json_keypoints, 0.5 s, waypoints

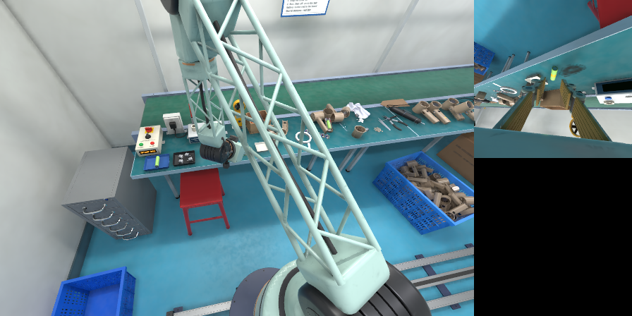R 726 41 72, 58 -46 -67, 62 79 0, 43. Camera 56 197 815, 63 -11 -77, -17 -98 0
{"arm": {"points": [656.9, 95.7, 152.7, 706.9, 15.9, 71.9, 746.0, 65.6, 71.7]}}

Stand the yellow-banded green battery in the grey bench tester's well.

{"arm": {"points": [669.1, 87.3, 110.7, 720.1, 9.1, 29.8, 756.4, 54.7, 29.7]}}
